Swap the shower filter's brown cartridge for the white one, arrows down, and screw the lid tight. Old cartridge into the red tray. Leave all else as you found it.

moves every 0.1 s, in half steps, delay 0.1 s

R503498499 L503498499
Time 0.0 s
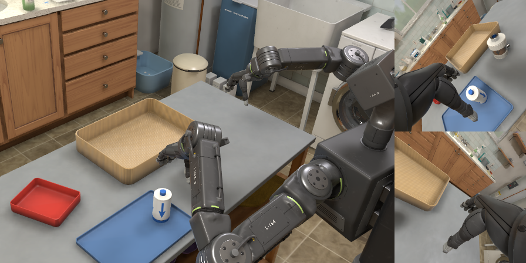C534 R555692595500600500440500580081t513490603i518589604m503589605r489590602l476588586e644652595 L509698496500600500560500420081t513510603i518411604m503410605r489410602l476412586e535684409

R503494499 L503494499
R503484499e498486499 L503482499e499484502
R503468499e500470500 L503466499e499468502
R504450500e500454500 L503450499e499452502
R504436500e498444499 L504438500e495446504
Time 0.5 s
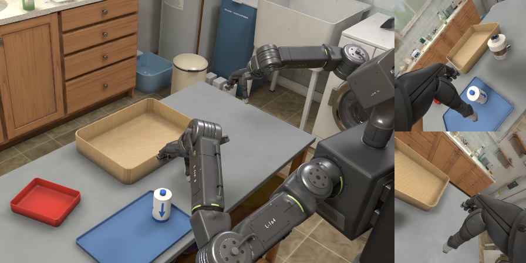C534 R555689595500600500440500580081t513490603i518589604m503589605r489590602l476588586e644648595 L509694496500600500560500420081t513510603i518411604m503410605r489410602l476412586e535680409

R504434500e498442499 L504436500e495442504
R503436499e498442499 L503436499e496442502
R503444499e498446499 L503442499e499444502
R503446499e498448499 L503446499e499446502
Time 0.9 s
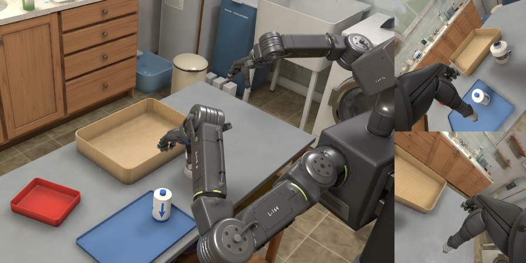C534 R555679595500600500440500580081t513490603i518589604m503589605r489590602l476588586e644641595 L509685496500600500560500420081t513510603i518411604m503410605r489410602l476412586e534672410

R503448499e498450499 L503446499e499448502
R503450499e498452499 L503448499e499450502
R503452499e498454499 L503450499e499452502
R503454499e497456501 L503454499e499454502
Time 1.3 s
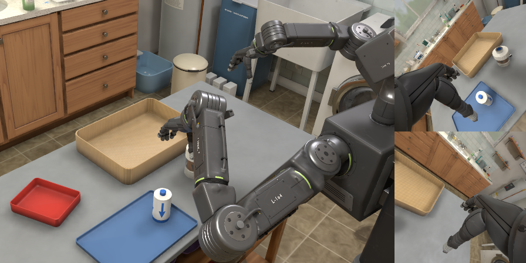C534 R555670595500600500440500580081t513490603i518589604m503589605r489590602l476588586e644632595 L509676496500600500560500420081t513510603i518411604m503410605r489410602l476412586e534664410

R503456499e499454502 L504456500e501452498
R503464499e498458503 L504464500e504454498
R504478500
L503490499
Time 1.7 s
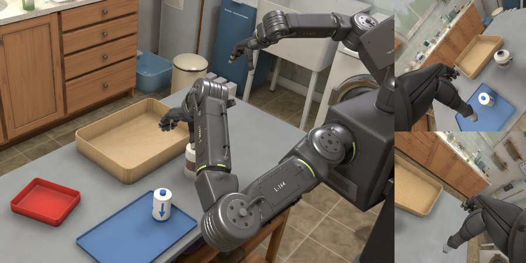C534 R555663595500600500440500580081t513490603i518589604m503589605r489590602l476588586e644624595 L509669496500600500560500420081t513510603i518411604m503410605r489410602l476412586e535656410

hold
hold
hold
hold
hold
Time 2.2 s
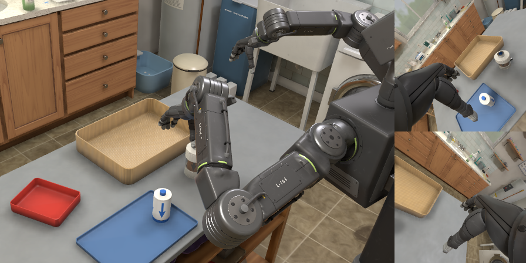C534 R555662595500600500440500580081t513490603i518589604m503589605r489590602l476588586e644623595 L509668496500600500560500420081t513510603i518411604m503410605r489410602l476412586e535654409

B501507505
R503498499 B502518512
B502531520
B503541527
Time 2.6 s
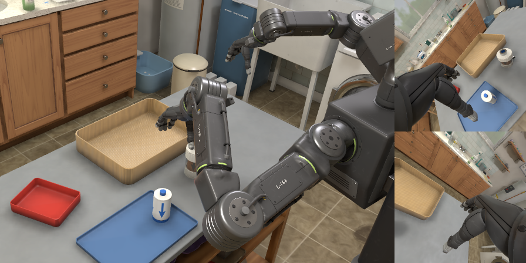C534 R550662592500600499438500578081t513490603i518589604m503589605r489590602l476588586e639623593 L506667491500600499562500422081t513510603i518411604m503410605r489410602l476412586e533654406

B504549533
B504553535
B503553535
B503550533
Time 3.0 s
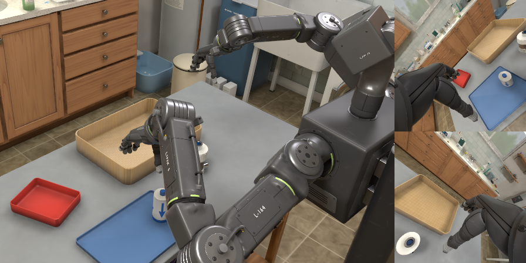C534 R519662568500600500430500572081t513490603i518589604m503589605r489590602l476588586e612623581 L486668465501600500570500428081t513510603i518411604m503410605r489410602l476412586e524654385

B503543529
B503534523
B502523516
B501510507
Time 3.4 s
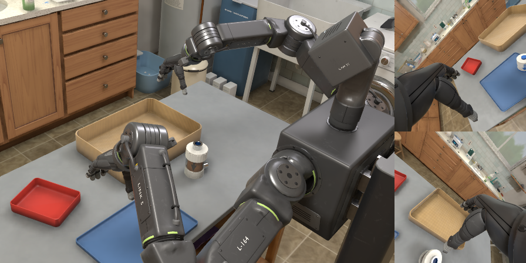C534 R498662548500600500425500566081t513490603i518589604m503589605r489590602l476588586e588623568 L473668442501600500575500434081t513510603i518411604m503410605r489410602l476412586e517654364

hold
hold
hold
hold
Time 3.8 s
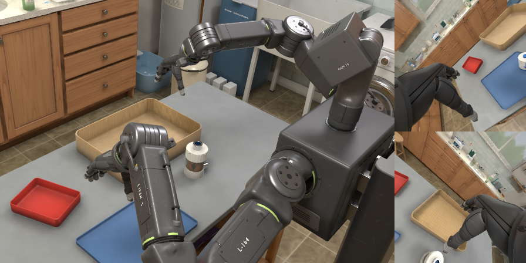C534 R498662548500600500424500565081t513490603i518589604m503589605r489590602l476588586e584623566 L474668442500600500575500434081t513510603i518411604m503410605r489410602l476412586e516654362

hold
hold
hold
hold
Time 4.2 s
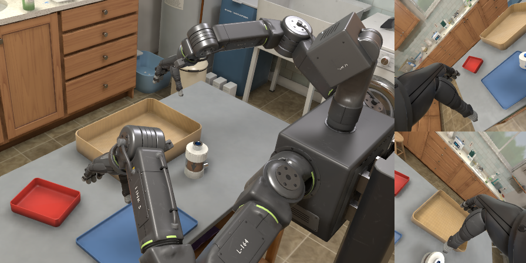C534 R497662547500600500424500565081t513490603i518589604m503589605r489590602l476588586e584623566 L473668441501600500576500435081t513510603i518411604m503410605r489410602l476412586e517654362

B500497500
B500486501
B500470502
B500456502
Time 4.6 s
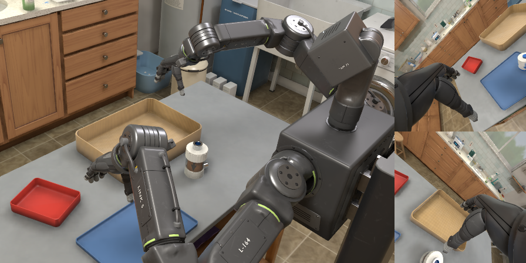C534 R500662550501600501424500565081t513490603i518589604m503589605r489590602l476588586e588623571 L476669444501600501576500435081t513510603i518411604m503410605r489410602l476412586e521654366

B500450501
B500450501
B500457502
B500470502
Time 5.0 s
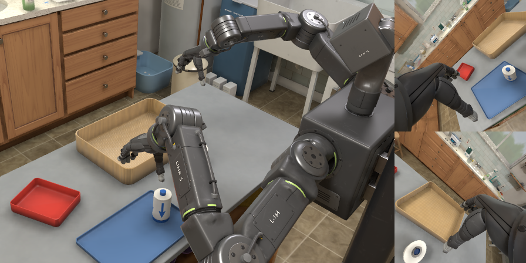C534 R516662569500600499424500565081t513490603i518589604m503589605r489590602l476588586e601623586 L492667462500600499576500435081t513510603i518411604m503410605r489410602l476412586e535654381

B500486501
hold
hold
hold
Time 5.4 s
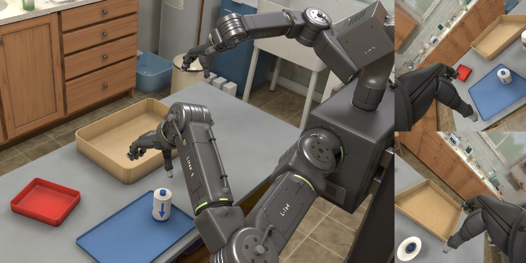C534 R517662569500600500424500565081t513490603i518589604m503589605r489590602l476588586e603623589 L493668463500600500576500435081t513510603i518411604m503410605r489410602l476412586e538654384

hold
hold
R506500501497500501500
R502506489490502501500
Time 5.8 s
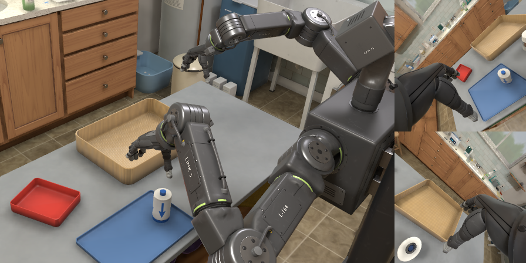C534 R517662570500600500424500565081t513490603i518589604m503589605r489590602l476588586e603623589 L494668463500600500576500435081t513510603i518411604m503410605r489410602l476412586e537654384

R503520472476506502500
R507534453455512501500e501524510
R512546433430520500500e504538516
R515548409406530497500e507550520
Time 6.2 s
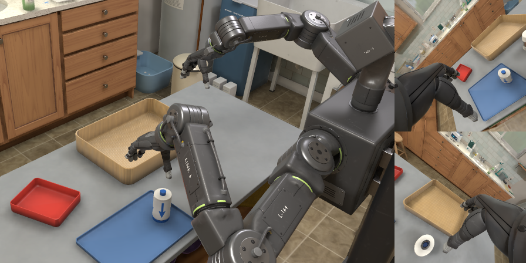C534 R517666564499599483427511567081t513490603i518589604m503590605r489590602l476588586e603625590 L493668463500600500576500435081t513510603i518411604m503410605r489410602l476412586e537654384

R520544389381542492500e508570526
R523528376362556480500e516580528
R526502375343570466500e524590531
R524474391329582447500e527604528
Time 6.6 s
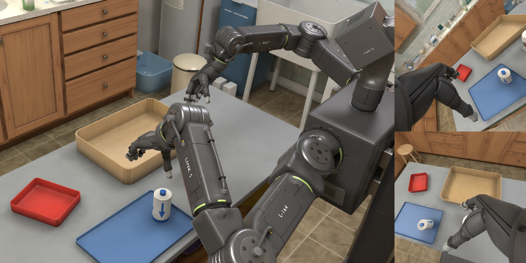C534 R520672540489557419451568555081t513490603i518589604m503590605r489590602l476588586e606638595 L493668463500600500576500435081t513510603i518411604m503410605r489410602l476412586e537654384

R519448418316590425500e536610526
R509434458305592402500e543616521
R499430506298588379500
R490444552292580361500
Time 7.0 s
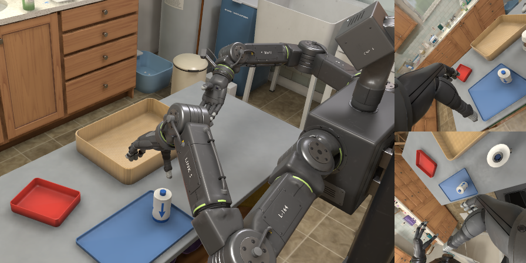C534 R520659530446474420505594466081t513490603i518589604m503590605r489590602l476588586e613656599 L493668463500600500576500435081t513510603i518411604m503410605r489410602l476412586e537654384

R488472591287568349500
R490510618284554343500
R496548631281540343500
R509582629283528349500
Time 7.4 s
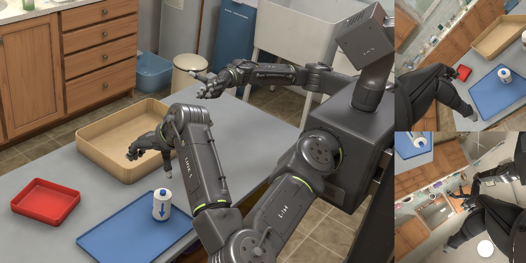C534 R516658549402488485517479404081t513490603i518589604m503590605r490590602l476588586e625674600 L493668463500600500576500435081t513510603i518411604m503410605r489410602l476412586e537654384

R522608618284520359500
R536624599291516370500
R547630577303516382500
R556626555316514394500
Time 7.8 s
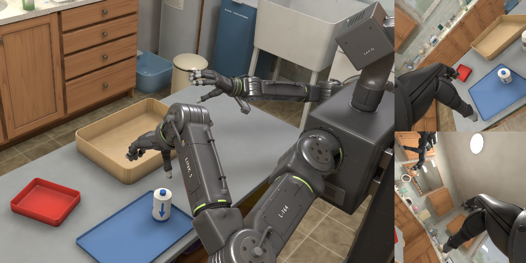C534 R521679566415544472457410488081t513490603i518589604m503590605r490590602l476588586e640686597 L493668463500600500576500435081t513510603i518411604m503410605r489410602l476412586e537654384

R561616534334514407500
R560602520355514420500
R558584509377512433500e555520482
R549566504402510446500
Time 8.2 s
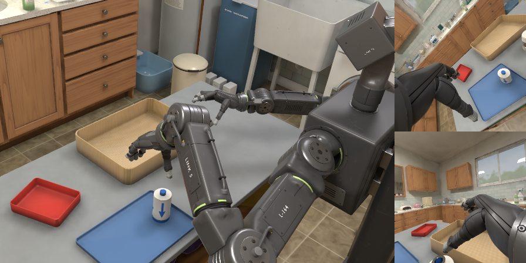C534 R531697570434540436425463555081t513490603i518589604m503590605r490590602l476588586e651692593 L493668463500600500576500435081t513510603i518411604m503410605r489410602l476412586e537654384

R538548499427508459500
R527530498453506474500
R515516498476504486500
hold
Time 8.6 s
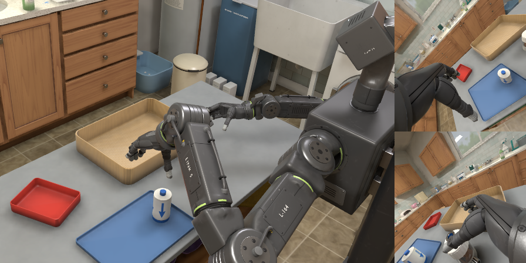C534 R536703569438528427424499565081t513490603i518589604m503590605r490590602l476588586e656693592 L493668463500600500576500435081t513510603i518411604m503410605r489410602l476412586e537654384

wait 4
R503498499
R504496498
hold
hold
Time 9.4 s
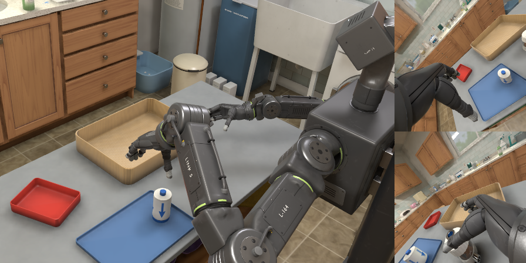C534 R536704569438528427424500565081t513490603i518589604m503590605r490590602l476588586e656693592 L493668463500600500576500435081t513510603i518411604m503410605r489410602l476412586e537654384

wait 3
L503502499500502500500
L504504500501504498500
L505510503502506497500e498512503
L507512504501508494500e496518502
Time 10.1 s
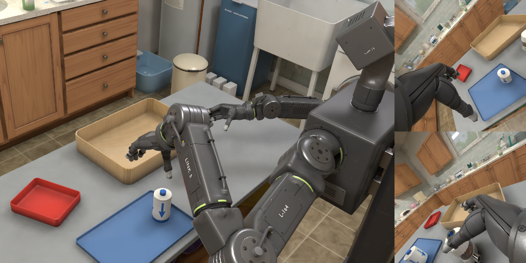C534 R536703569438528427424500565081t513490603i518589604m503590605r490590602l476588586e656693591 L494669463501600500575499434081t513510603i518411604m503410605r489410602l476412586e538655384

L508518507502512492500e494520506
L508522510503516490500e498520503
L511524513506518490500e496526507
L513526517509522489500e494532510
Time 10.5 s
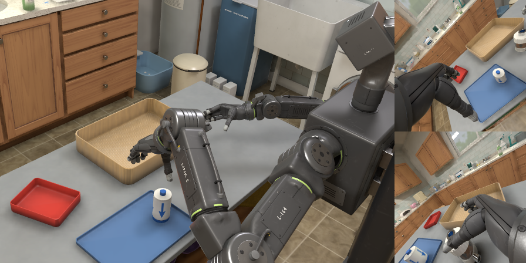C534 R536703569438528427424500565081t513490603i518589604m503590605r490590602l476588586e656693591 L494671464505600501571497430081t513510603i518411604m503410605r489410602l476412586e537657385

L514530523510526487500e489536514
L518532529510530487500e489540514
L520534537513534487500e486542520
L523534544514538488500e480540525
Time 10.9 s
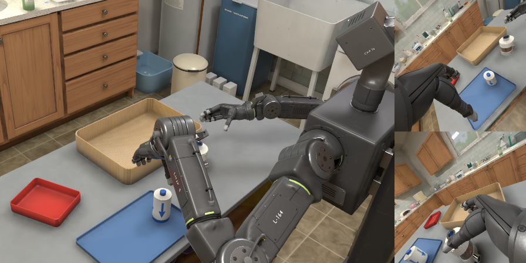C534 R536703569438528427424500565081t513490603i518589604m503590605r490590602l476588586e656693591 L497677469514599505558496419081t513510603i518411604m503410605r489410602l476412586e535665387

L526532553516542489500e475542530
L531530561518544490500e471544536
L535526570520548491500e468544542
L539522575523552493500e464540548
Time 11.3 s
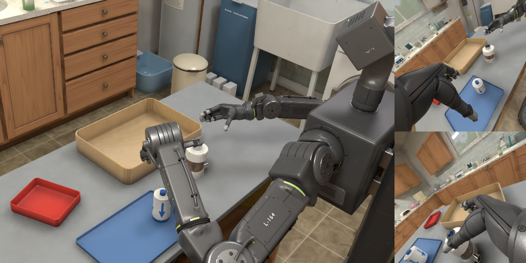C534 R536703569438528427424500565081t513490603i518589604m503590605r490590602l476588586e656693591 L501683478522597509536501407081t513510603i518411604m503410605r489410602l476412586e531672393

L542518581524556496500e460538555
L547514584523558497500e455530559
L553510587522560499500e449518565
L555506587522560502500e448508567
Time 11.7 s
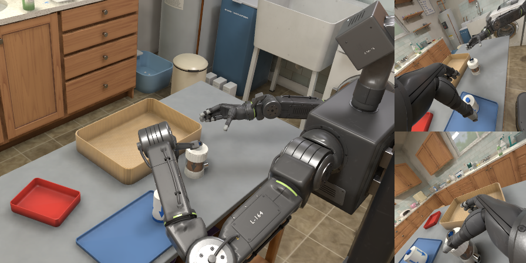C534 R536703569438528427424500565081t513490603i518589604m503590605r490590602l476588586e656693591 L508686490528595512509510401081t513510603i518411604m503410605r489410602l476412586e525676400

L556504585521562503500e447504573
L557502581520560505500e447492573
L556502573516560508500e447478573
L554502565514558511500e449464570
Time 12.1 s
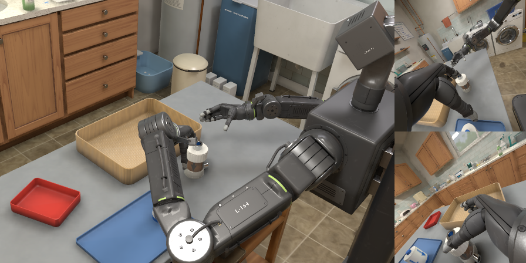C534 R536703569438528427424500565081t513490603i518589604m503590605r490590602l476588586e656693591 L518687506532594512469522408081t513510603i518411604m503410605r489410602l476412586e514676415

L549504558511554513500e451454566
L543506549510550515500e456444562
L533508538507546516500e461436558
R503498499 L523510528504544516500e466430552
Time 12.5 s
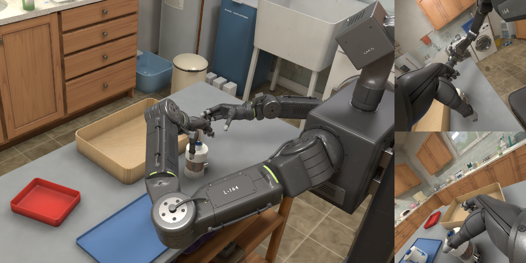C534 R536703569438528427424500565081t513490603i518589604m503590605r490590602l476588586e656693591 L525688515529595508443524422081t513510603i518411604m503410605r489410602l476412586e508670424

L512512519500538519500e471422548
L503512511498534520500e477420542
L491512504498528520500e483418532
Re498502499 L481510496497524521500e490420524
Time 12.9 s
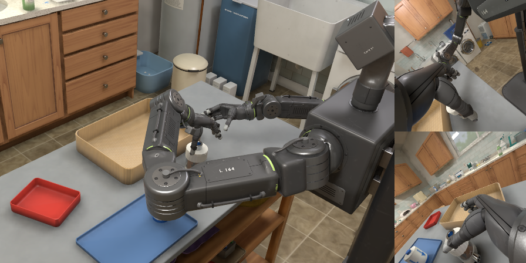C534 R537703569438528427424500565081t513490603i518589604m503590605r490590602l476588586e656693591 L527690519520598503423518438081t513510603i518411604m503410605r489410602l476412586e503657432

L471508490495518520500e496420519
L465506484495514520500e500424512
L460504481496510519500e504428509
L458500480496508519500e506434506
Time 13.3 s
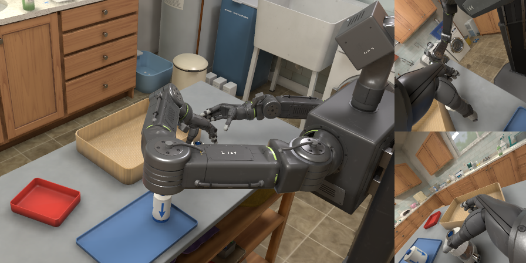C534 R537703569438528427424500565081t513490603i518589604m503590605r490590602l476588586e656694591 L522692517508600499415506448081t513510603i518411604m503410605r489410602l476412586e502641435

L458498477495506516500e508440507
L460496478495504516500e509448501
L462494477496502514500e510454499
L467494478497500512500e510460499
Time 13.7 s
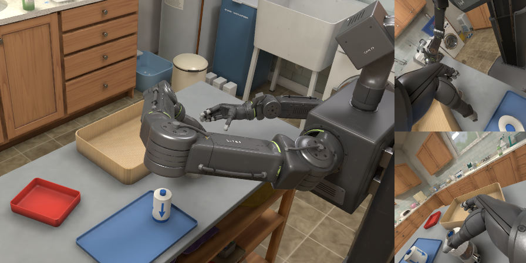C534 R537703569438528427424500565081t513490603i518589604m503590605r490590602l476588586e656694591 L515693514499600497413498451081t513510603i518411604m503410605r489410602l476412586e503634435

L472494481498500511500e509466496
L479494485e507474500
L487494490
L494496494498500503500
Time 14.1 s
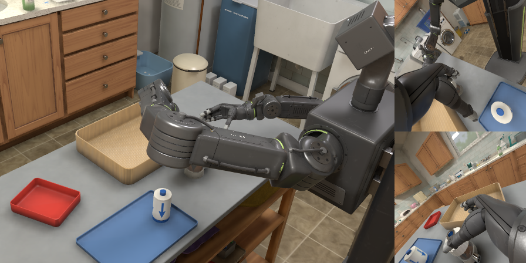C534 R537703569438528427424500565081t513490603i518589604m503590605r490590602l476588586e656694591 L509692511493600496413492451081t513510603i518411604m503410605r489410602l476412586e505627434

hold
hold
hold
hold
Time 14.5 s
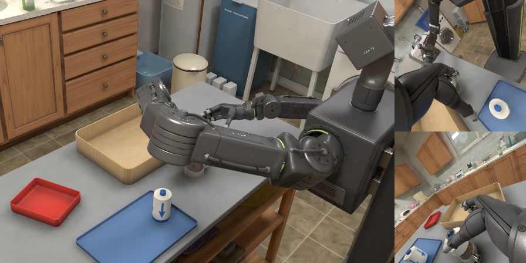C534 R537703569438528427424500565081t513490603i518589604m503590605r490590602l476588586e656694591 L508691511492600495413491451081t513510603i518411604m503410605r489410602l476412586e505627434

hold
hold
L504498498
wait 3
R501502498 L502500501500502500500
R501514498 L504502509500508500500
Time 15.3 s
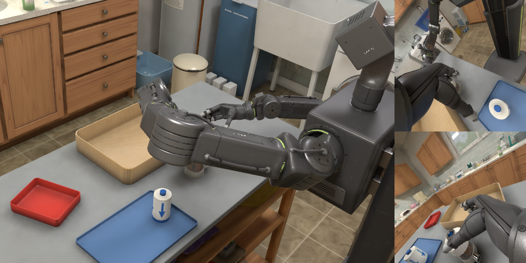C534 R537703569438528427424500565081t513490603i518589604m503590605r490590602l476588586e656694591 L509691510492600495413491451081t513510603i518411604m503410605r489410602l476412586e505627434

R501532498 L510506522500516500500
R501562498499498502500 L519514546499532502500e485516568
R502586497 L527524572501548503500e483520602
R503594499 L535534600501568503500e489524647
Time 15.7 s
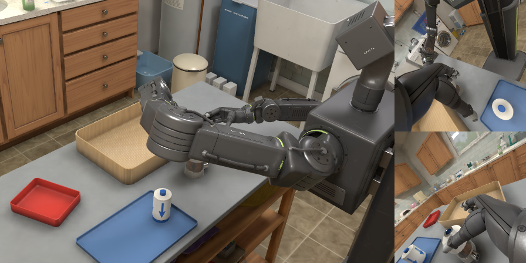C534 R536708569438528427424500565081t513490603i518589604m503590605r490590602l476588586e656694591 L510692514491600496409490459081t513510603i518411604m503410605r489410602l476412586e504627439

R504588505 L543542623501582503500e506522681
R506568506501502498500 L546544633500588504500e525528695
R505544503 L548544629502588504500e545530690
R505522499 L547540617502580504500e568512678
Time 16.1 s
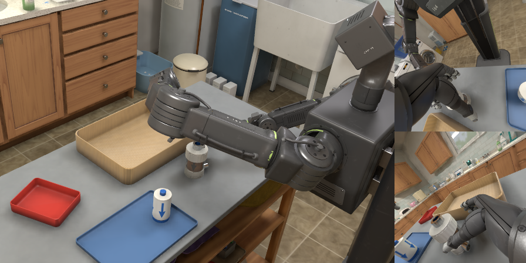C534 R536723569438527426424500565081t513490603i518589604m503590605r490590602l476588586e650687596 L515699533489599499401489501081t513510603i518411604m503410605r489410602l476412586e504631466

L541538599502570504500e588492665
L529540576504554505500e584492632
R500500496 L518542552504538505500e567504594
L509538528
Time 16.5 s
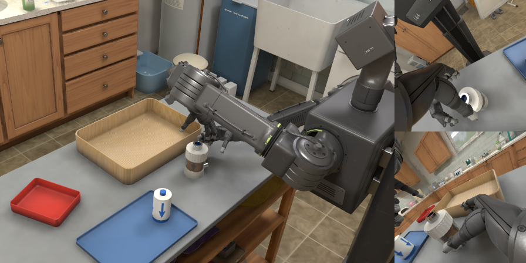C534 R537726569438527427424500565081t513490603i518589604m503590605r490590602l476588586e649687597 L523707552489599505411488545081t513510603i518411604m503410605r489410602l476412586e519632498

L503530511503510502500
L499518502
hold
hold
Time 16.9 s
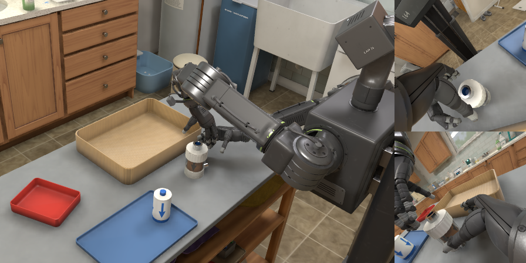C534 R537726569438527427424500565081t513490603i518589604m503590605r490590602l476588586e649687597 L523712555489599507415487550081t513510603i518411604m503410605r489410602l476412586e521634501

hold
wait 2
R499498495 L499500495
hold
L499498495
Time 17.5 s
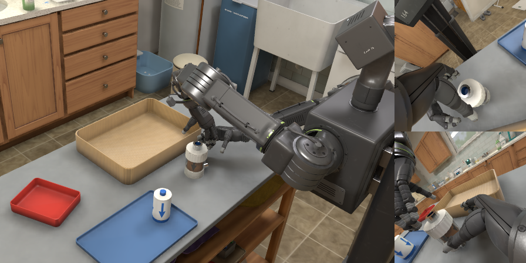C534 R537726569438527427424500565081t513490603i518589604m503590605r490590602l476588586e649687596 L523712555488599507415486550081t513510603i518411604m503410605r489410602l476412586e521634501

hold
R500498496
hold
hold
R492504486 L503512499
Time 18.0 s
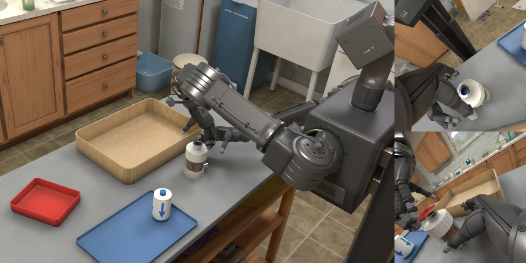C534 R537726569438527427424500565081t513490603i518589604m503590605r490590602l476588586e649687596 L523712555488599507415486550081t513510603i518411604m503410605r489410602l476412586e521634500

R482512475 L506528501e499532506
R466526459 L506546501e495554509
R457538447 L504556500e496560507
R452542441 L503550499e496554502
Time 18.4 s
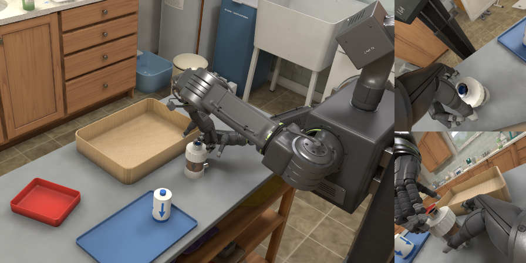C534 R532730564438527426423500564081t513490603i518589604m503590605r490590602l476588586e646694592 L524719556488599507415486550081t513510603i518411604m503410605r489410602l476412586e520641501

R457538444 L501536498e499542502
R466530456 L502520497e497528501
R477522468 L500510496
hold
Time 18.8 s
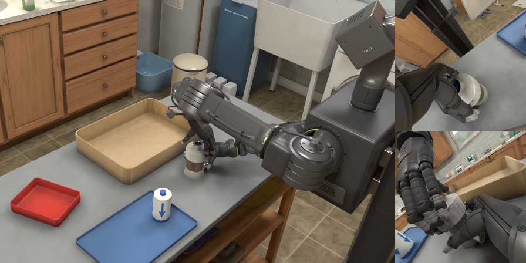C534 R525736556438527426423500564081t513490603i518589604m503590605r490590602l476588586e640703584 L524724556488599507415486550081t513510603i518411604m503410605r489410602l476412586e520646501

L501500498
hold
hold
hold
Rt500502501i500498501m500497500r500497500l500498501 L501498498t500498501i500502501m500503500r500503500l500502501
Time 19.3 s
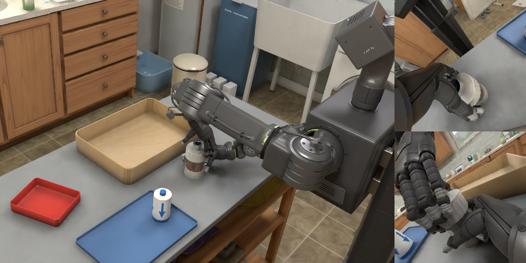C534 R525737555438527427424500565081t513490603i518589604m503590605r490590602l476588586e640704582 L524724556488599507415486550081t513510603i518411604m503411605r489410602l476412586e519646501

Rt500508501i500492501m500492500r500492500l500494503 L500498500t500492501i500508501m500508500r500508500l500506503
Rt500511501i500488501m500488500r500488500l500492504 Lt500489501i500512501m500512500r500512500l500508504
Rt500512500i500488500m500488500r500488500 Lt500488500i500503500m500512500r500512500
Rt500512500i500499500m500488500r500488500l500494503 Lt500496500m500499500r500505500l500504502
Rt500505500i500499500m500499500r500499500l501494502 Lt500487502i499509502m500503501
